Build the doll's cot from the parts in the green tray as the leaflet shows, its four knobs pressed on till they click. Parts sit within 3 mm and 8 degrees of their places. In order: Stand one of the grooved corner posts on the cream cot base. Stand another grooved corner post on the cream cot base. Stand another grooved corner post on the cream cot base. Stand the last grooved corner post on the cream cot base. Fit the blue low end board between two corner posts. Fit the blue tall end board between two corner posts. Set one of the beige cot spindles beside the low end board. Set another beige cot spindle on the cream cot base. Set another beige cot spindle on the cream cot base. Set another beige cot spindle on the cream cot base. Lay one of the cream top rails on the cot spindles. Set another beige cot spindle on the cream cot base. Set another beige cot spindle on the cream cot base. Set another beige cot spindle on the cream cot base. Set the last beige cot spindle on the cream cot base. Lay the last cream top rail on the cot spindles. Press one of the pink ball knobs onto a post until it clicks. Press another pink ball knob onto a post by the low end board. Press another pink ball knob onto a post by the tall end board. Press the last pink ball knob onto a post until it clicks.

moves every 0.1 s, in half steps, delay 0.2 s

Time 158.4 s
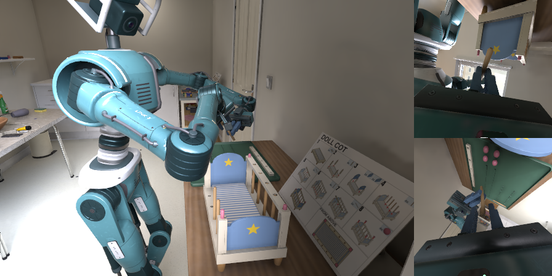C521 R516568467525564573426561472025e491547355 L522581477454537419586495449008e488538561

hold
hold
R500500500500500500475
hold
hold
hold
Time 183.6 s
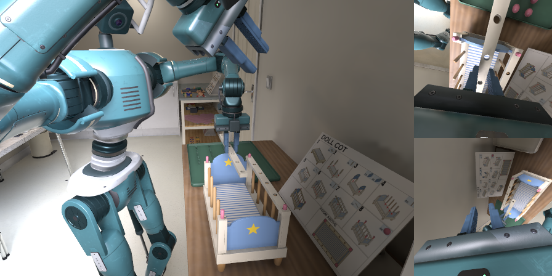C521 R520504348565560546448580470026e432520304 L519583435500600501599500514021e518511510

L451500404
L455504410
L466514433
L483526465
L496526492e498506486
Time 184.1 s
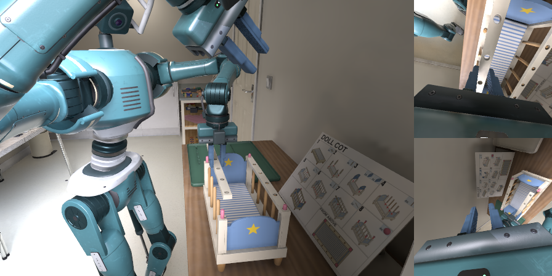C521 R520504348565560546448580470026e432520304 L507584410500600500599500514021e520512483

L500514500
hold
hold
hold
hold
L500506502
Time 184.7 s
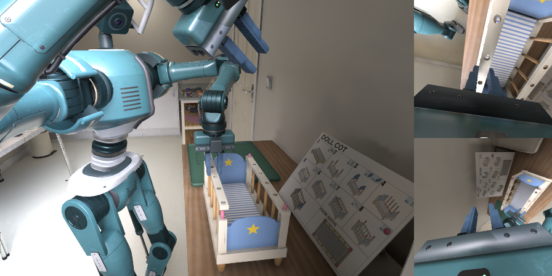C521 R520504348565560546448580470026e432520304 L505588407500600500599500514021e520514478

L498514500
L498516500
L500516500
L500518500
L500522500
L500524500
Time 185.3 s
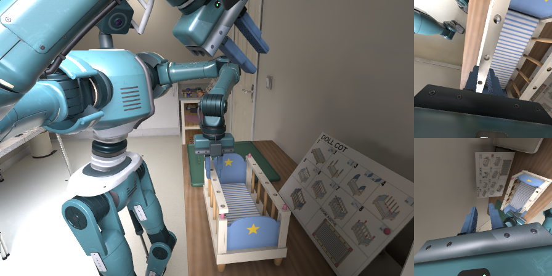C521 R520504348565560546448580470026e432520304 L505591407500600500599500514021e520516478

L500522500
L500512500
hold
hold
L500502500502500500510
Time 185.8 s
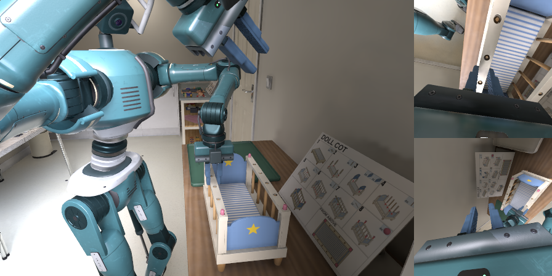C521 R520504348565560546448580470026e432520304 L505596407500600500599500514021e520518477

L500502500502502500507
L500500500
hold
L500488500
L502470498498498500500
